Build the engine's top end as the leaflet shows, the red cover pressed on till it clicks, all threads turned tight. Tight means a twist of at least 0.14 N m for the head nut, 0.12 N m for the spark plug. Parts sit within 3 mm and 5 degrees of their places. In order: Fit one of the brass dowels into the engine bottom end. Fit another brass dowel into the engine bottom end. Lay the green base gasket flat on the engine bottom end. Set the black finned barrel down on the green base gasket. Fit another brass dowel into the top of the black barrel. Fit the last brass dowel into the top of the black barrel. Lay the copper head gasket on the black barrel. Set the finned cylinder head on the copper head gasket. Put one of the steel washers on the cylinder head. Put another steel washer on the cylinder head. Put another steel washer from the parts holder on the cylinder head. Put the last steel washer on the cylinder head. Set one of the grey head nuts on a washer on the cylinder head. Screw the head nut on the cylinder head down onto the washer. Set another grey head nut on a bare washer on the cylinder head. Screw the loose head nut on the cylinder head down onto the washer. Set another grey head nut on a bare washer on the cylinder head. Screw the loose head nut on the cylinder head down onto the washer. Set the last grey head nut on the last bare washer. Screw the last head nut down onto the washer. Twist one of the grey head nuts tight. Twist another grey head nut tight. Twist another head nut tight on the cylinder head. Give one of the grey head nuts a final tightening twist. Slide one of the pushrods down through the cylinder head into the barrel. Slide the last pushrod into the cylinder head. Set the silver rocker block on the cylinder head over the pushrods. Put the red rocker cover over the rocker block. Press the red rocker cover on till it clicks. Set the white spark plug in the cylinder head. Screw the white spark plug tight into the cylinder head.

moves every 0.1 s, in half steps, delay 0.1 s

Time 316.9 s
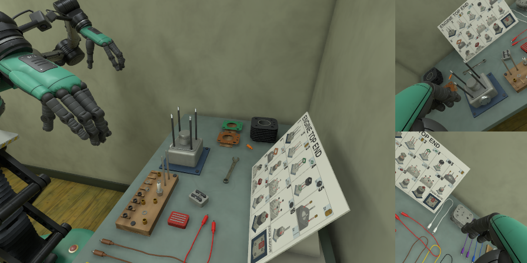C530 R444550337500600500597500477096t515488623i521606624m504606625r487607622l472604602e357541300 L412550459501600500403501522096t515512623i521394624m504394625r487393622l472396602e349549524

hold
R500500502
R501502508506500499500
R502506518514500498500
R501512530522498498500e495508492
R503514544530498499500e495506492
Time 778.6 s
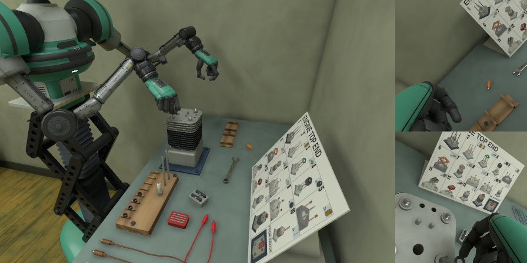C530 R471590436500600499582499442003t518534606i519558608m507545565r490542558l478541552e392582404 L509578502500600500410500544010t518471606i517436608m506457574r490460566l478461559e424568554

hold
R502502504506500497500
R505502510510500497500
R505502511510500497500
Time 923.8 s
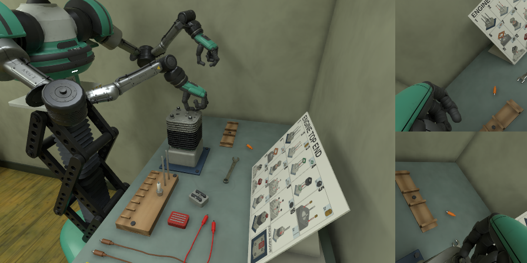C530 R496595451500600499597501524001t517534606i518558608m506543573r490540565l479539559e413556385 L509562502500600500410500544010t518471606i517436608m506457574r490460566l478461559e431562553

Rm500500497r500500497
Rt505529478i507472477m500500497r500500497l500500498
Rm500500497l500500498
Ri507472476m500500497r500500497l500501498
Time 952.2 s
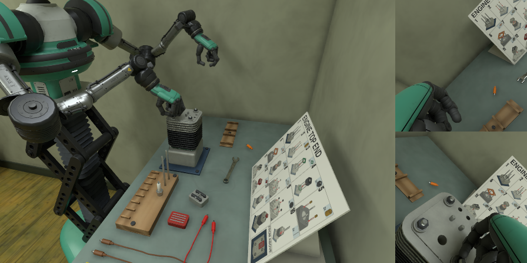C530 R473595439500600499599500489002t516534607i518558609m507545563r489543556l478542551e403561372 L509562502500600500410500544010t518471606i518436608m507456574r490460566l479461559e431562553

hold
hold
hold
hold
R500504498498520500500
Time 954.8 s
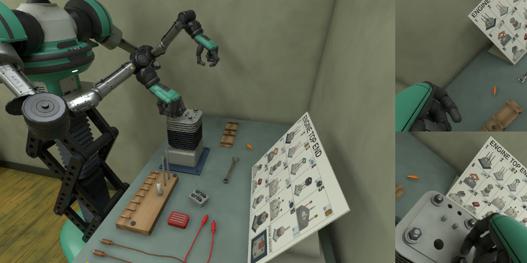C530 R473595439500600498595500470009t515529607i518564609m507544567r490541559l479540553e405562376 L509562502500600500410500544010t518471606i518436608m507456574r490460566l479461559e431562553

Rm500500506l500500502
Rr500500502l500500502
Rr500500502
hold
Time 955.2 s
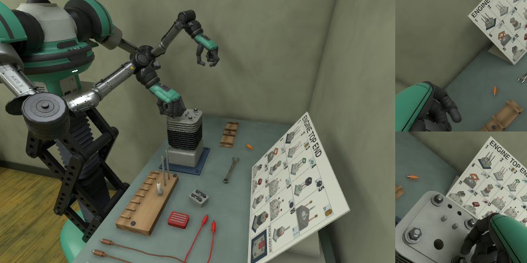C530 R473595439500600498595500470008t517530607i518563608m507544573r490541564l478539557e405562376 L509562502500600500410500544010t518471606i518436608m507456574r490460566l479461559e431562553

Rr500500502l500500502
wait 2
R500502498500488500500l501500501
R500504496500474502500
R499504494500468502500
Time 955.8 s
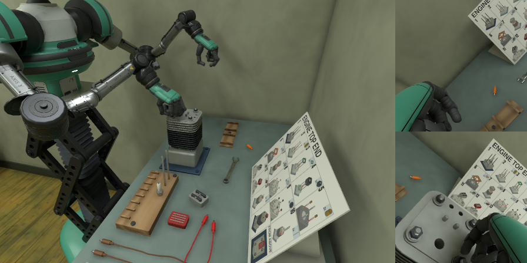C530 R473595439500600498597500476008t517531607i518563608m507544574r490541566l478539560e404562376 L509562502500600500410500544010t518471606i518436608m507456574r490460566l479461559e431562553

R502502496500468500500
R500502498500466500500
R500500498502468500500
R500500498502480500500
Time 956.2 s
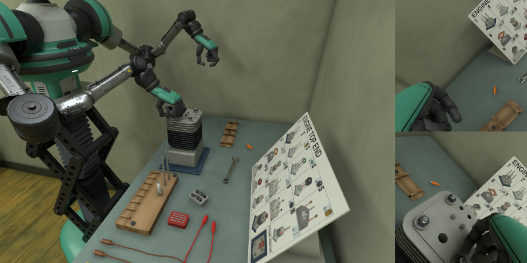C530 R473596438499600498600501502008t517531607i518563608m507544574r490541566l479539560e401560369 L509562502500600500410500544010t518471606i517436608m507456574r490460566l478461559e431562553

hold
hold
R500502498t500501499i500499499
R500504496t500501500i500499500
R500502498500502502500
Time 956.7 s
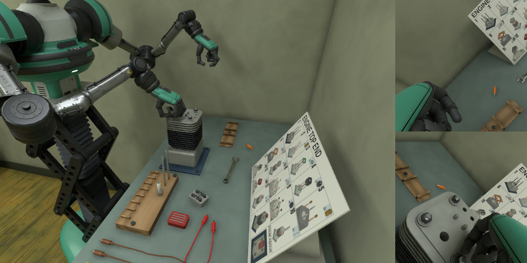C530 R473596438500600499600501505008t517531607i518563608m507544574r490541566l479539560e400560368 L509562502500600500410500544010t518471606i518436608m507456574r490460566l478461559e431562553

R500496500
R500478502500496500500
R500462504500490498500
R499458508500480500500
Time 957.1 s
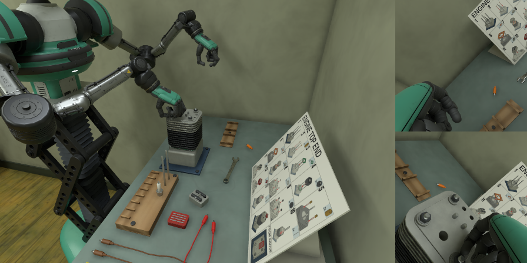C530 R473595438499600499600501506006t517531607i518563608m507544574r490541566l479539560e401559368 L509562502500600500410500544010t518471606i517436608m507456574r490460566l478461559e431562553

R499466512500468500500e509476487
R502470514500462500500
R502476514500460500500
R504478518500460500500
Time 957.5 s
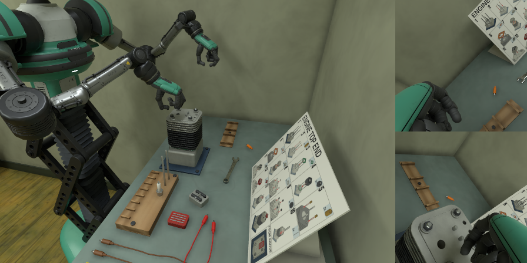C530 R474587440499600499597501526006t517532607i518563608m507544574r490541566l479539560e402555366 L509562502500600500410500544010t518471606i518436608m507456574r490460566l478461559e431562553

R506482519500460500500
R509486525500462500500
R513492529500462500500
R516504532500460502500
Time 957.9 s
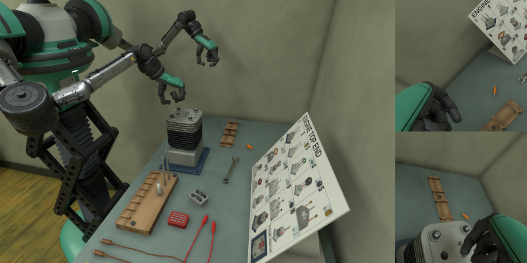C530 R475583445500600498584501555006t517532607i518563608m507544574r490541566l479539560e406551367 L509562502500600500410500544010t518471606i518436608m507456574r490460566l478461559e431562553

R518516534502462502500
R518526532502466500500
R517532530500470498500
R515532523500476498500
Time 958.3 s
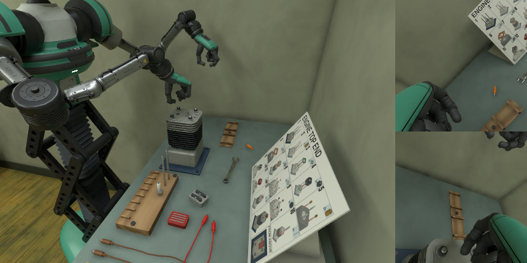C530 R479586451499600499568502573006t517532607i518563608m507544574r490541566l479539560e409552372 L509562502500600500410500544010t518471606i517436608m507456574r490460566l478461559e431562553

R510524515500484500500
R503514508
hold
hold
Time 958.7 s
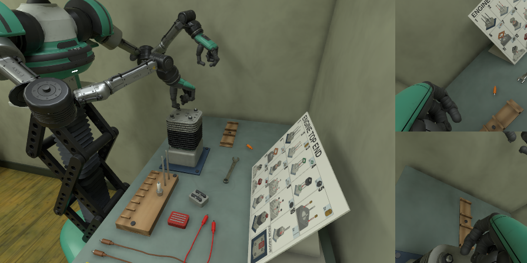C530 R481591455499600498559502581006t517532607i518563608m507544574r490541566l479539560e411553376 L509562502500600500410500544010t518471606i518436608m507456574r490460566l478461559e431562553

hold
R492500505502492500500
R487504509502484500500
R489514509502486500500
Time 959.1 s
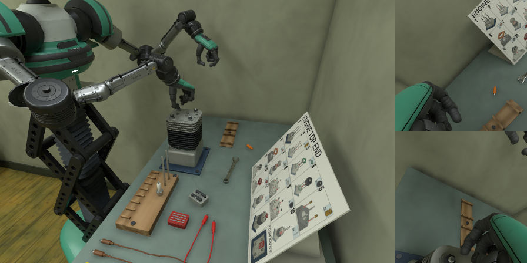C530 R480592456499600499556501583006t517532607i518563608m507544574r490541566l479539560e411553376 L509562502500600500410500544010t518471606i518436608m507456574r490460566l478461559e431562553

R493522507
R496518502
hold
hold
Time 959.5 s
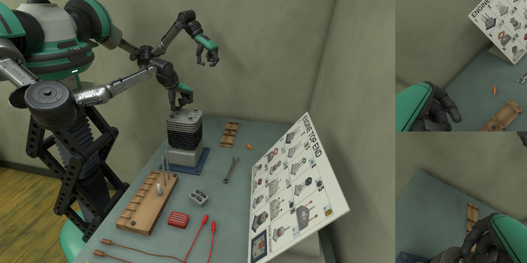C530 R479595457500600500552501586006t517532607i518563608m507544574r490541566l479539560e410555376 L509562502500600500410500544010t518471606i518436608m507456574r490460566l478461559e431562553

hold
Rt500504500i500495500
hold
Ri501495500
Rt500497500i501494500
Rt501501498i501497498r500500499l500500499
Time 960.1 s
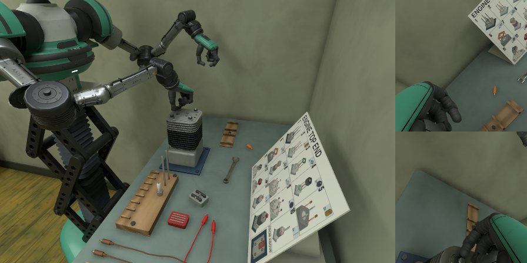C530 R479595457500600500552501585001t517534607i518558608m507544574r490541566l479539560e410554376 L509562502500600500410500544010t518471606i517436608m507456574r490460566l478461559e431562553

Rt501506497i501493496m500500497r500500497l500500497
Rt501511495i502491494
Rt501510496m500500497r500500497l501500497
Ri502490494m500500497r500500497l501501497
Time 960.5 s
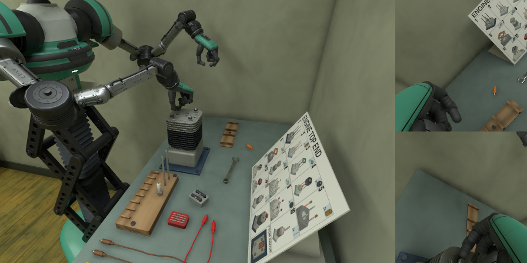C530 R479595457500600500552501585002t517534606i519557609m507544572r490541564l479539558e410554376 L509562502500600500410500544010t518471606i518436608m507456574r490460566l479461559e431562553

Rm500500497
Rm500500497r500500497l500500498
Rm500500497r500501497l500500498
hold
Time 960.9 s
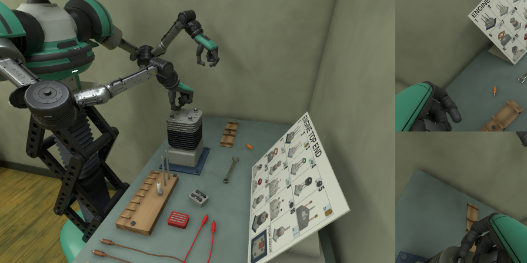C530 R479595457500600500552501585001t518534606i520557609m507544568r490541561l479540555e410554376 L509562502500600500410500544010t518471606i518436608m507456574r490460566l479461559e431562553

R498502500t502516491i503483489m500500497r500501498l500501498
Rt503525483i504476481r500501498
R498504500t504528479i506473477m500501498
Rt504529479r500501498l500501499
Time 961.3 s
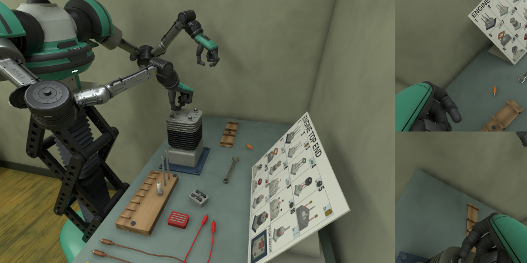C530 R479595457500600500552501585001t518534606i518557609m507544565r490542558l479541552e410554376 L509562502500600500410500544010t518471606i518436608m507456574r490460566l479461559e431562553

Rm500501499
Rm500500499
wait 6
R500504500500504500500
R500504500500514500500
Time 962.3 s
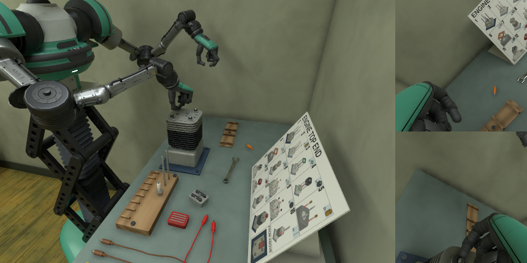C530 R479595457500600500552500585001t517535607i518558609m507545563r490543556l478542551e410554376 L509562502500600500410500544010t518471606i518436608m507456574r490460566l479461559e431562553

R500504500500522500500
R500504500500524500500
R500504500500524500500
R500504500500524500500
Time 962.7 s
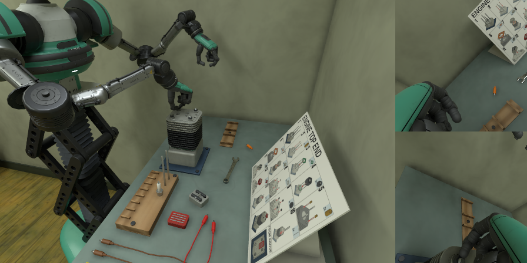C530 R479595456500600500562500578001t517535607i518558609m507545563r490543556l478542551e409555376 L509562502500600500410500544010t518471606i518436608m507456574r490460566l479461559e431562553

R500504500500520500500
hold
hold
hold
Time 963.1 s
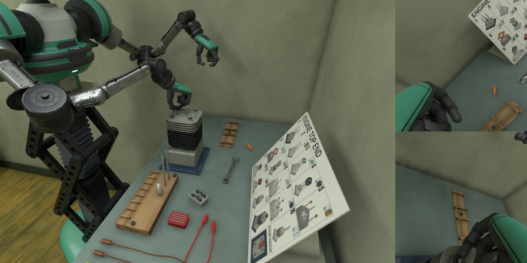C530 R479595456500600500572500570001t517535607i518558609m507545563r490543556l478542551e409556375 L509562502500600500410500544010t518471606i518436608m507456574r490460566l479461559e431562553

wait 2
R500504500500518500500
R500504500500536500500e498504502
R500504498500544500500
R500504498500540500500
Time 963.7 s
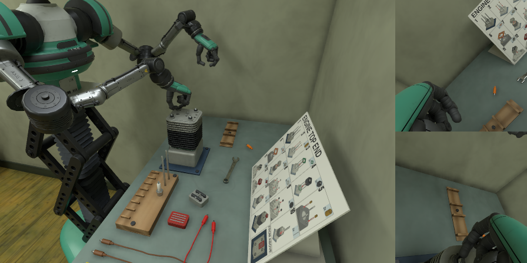C530 R479595456500600500580500560001t517535607i518558609m507545563r490543556l478542551e408557376 L509562502500600500410500544010t518471606i518436608m507456574r490460566l479461559e431562553

R500504500500526500500
R500504500500512500500
hold
hold
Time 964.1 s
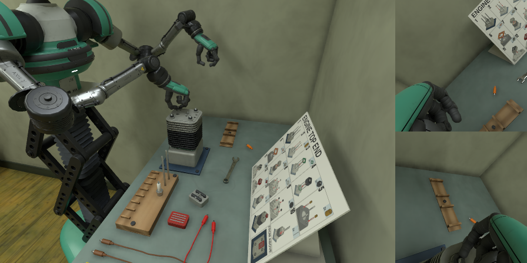C530 R479595456500600500590500544001t517535607i518558609m507545563r490543556l478542551e408558377 L509562502500600500410500544010t518471606i518436608m507456574r490460566l479461559e431562553

hold
R500504500500520500500
R500504498500536500500
R500504500500530500500
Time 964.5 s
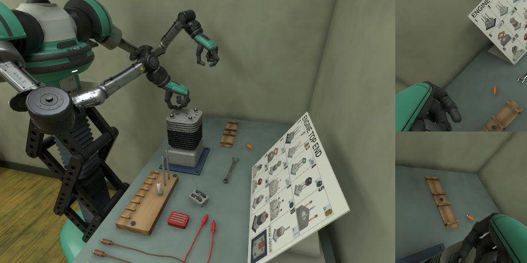C530 R478595456500600500593500536001t517535607i518558609m507545563r490543556l478542551e408558377 L509562502500600500410500544010t518471606i518436608m507456574r490460566l479461559e431562553

hold
hold
hold
hold
R500504498498520500500
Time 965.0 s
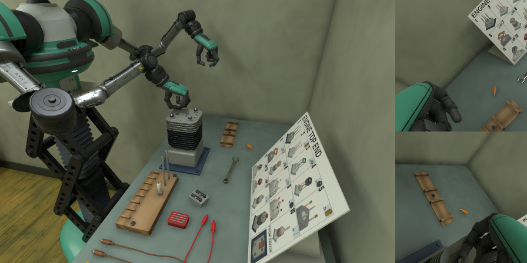C530 R478595456500600500596500528001t517535607i518558609m507545563r490543556l478542551e408560379 L509562502500600500410500544010t518471606i518436608m507456574r490460566l479461559e431562553

R500504498500536500500
R500504498500530500500
hold
hold
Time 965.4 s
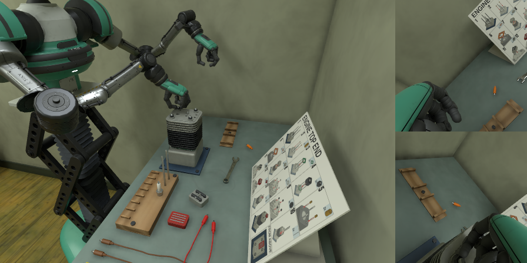C530 R478595456500600500599500512001t516535607i518558609m507545563r490543556l478542551e409561382 L509562502500600500410500544010t518471606i518436608m507456574r490460566l479461559e431562553

hold
hold
R502504498500514500500
R502504498500524500500
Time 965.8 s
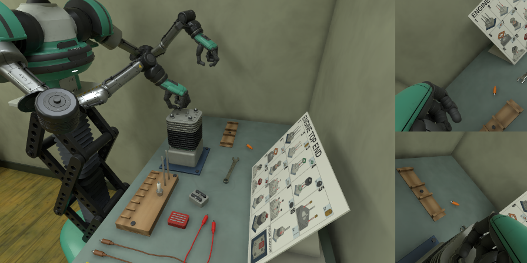C530 R478595456500600500599500511001t516535607i518558609m507545563r490543556l478542551e409561382 L509562502500600500410500544010t518471606i518436608m507456574r490460566l479461559e431562553

R502504498500520500500
hold
R502504498
Rt507528478i507472476
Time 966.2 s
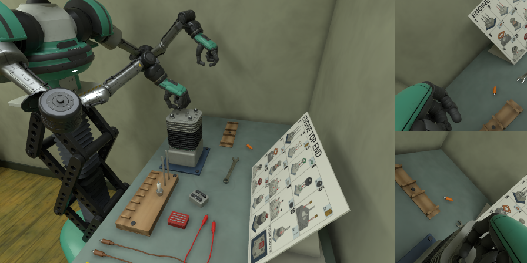C530 R478595456500600500600500500001t516535607i518558609m507545563r490543556l478542551e409562385 L509562502500600500410500544010t518471606i518436608m507456574r490460566l479461559e431562553

hold
hold
R500502498500500500500t503516491i503484490
R500500500t499500500i500499500
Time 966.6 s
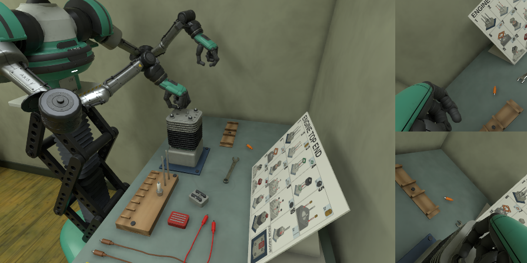C530 R478595456500600500600500500001t517535607i518558609m507545563r490543556l478542551e409562385 L509562502500600500410500544010t518471606i518436608m507456574r490460566l479461559e431562553

Rt499499500i500501500
R500496500t499498500i500502500
R503476494502496500500t500497500i500503500
R510452485502490498500t500497500i500503500e510476481
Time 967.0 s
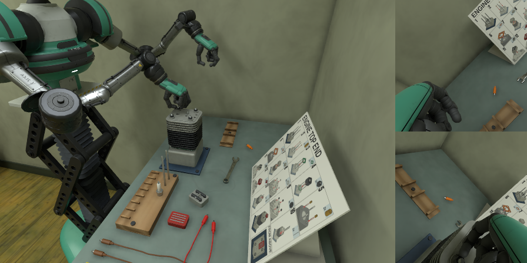C530 R478594456500600500600500501003t516533607i518559609m507545563r490543556l478542551e409562385 L509562502500600500410500544010t518471606i518436608m507456574r490460566l479461559e431562553

R522438465500480498500i499504500m500499504r500498502l500499502
R533436450498468500500t501499500i499502499m500498507r500499504l500499503
R536452446498462502500m500498507l501497504
R536472448500460500500i500500499m499500506r500499506l501499505
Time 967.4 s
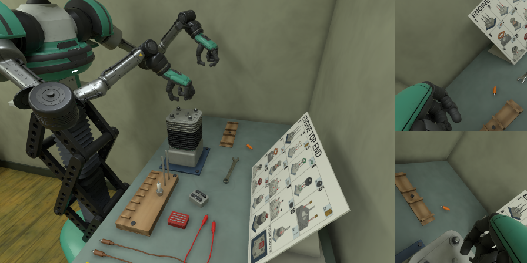C530 R483582448500600499598500518007t516531607i518563609m507543568r490541559l478541554e410556378 L509562502500600500410500544010t518471606i518436608m507456574r490460566l479461559e431562553

R535496448500460500500m499501505l500500503
R533514448500460500500m500500502r500499505l500500503
R527530451500464500500t501500500m500500502r500500502
R523538457500470500500r500500502
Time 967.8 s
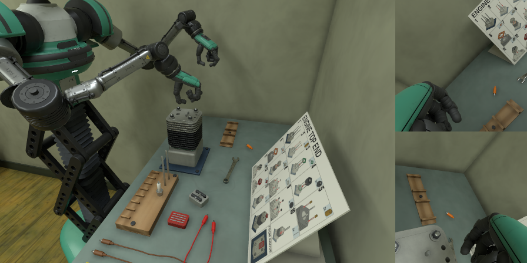C530 R490582438500600500589500545007t517531607i518563608m506543573r490540565l479539558e409552371 L509562502500600500410500544010t518471606i518436608m507456574r490460566l479461559e431562553

R515542470500478500500l500500501
R508538485500488500500
R501524494500494500500
hold
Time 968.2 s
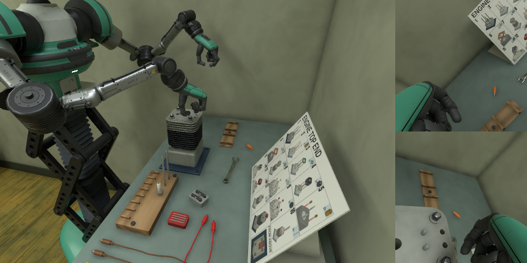C530 R493590432500600500582501557007t518531607i518563608m506543574r490540566l478539559e407553370 L509562502500600500410500544010t518471606i518436608m507456574r490460566l479461559e431562553

R500500500
hold
hold
R496500504500494498500
R493502509500486498500
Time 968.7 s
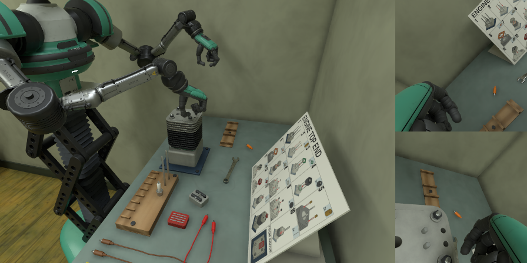C530 R493591432500600500582500558007t518531607i518563608m506543574r490540566l478539559e406554370 L509562502500600500410500544010t518471606i518436608m507456574r490460566l479461559e431562553

R489506511498482500500
R491508511498482500500
R495516509500488500500
R496522504
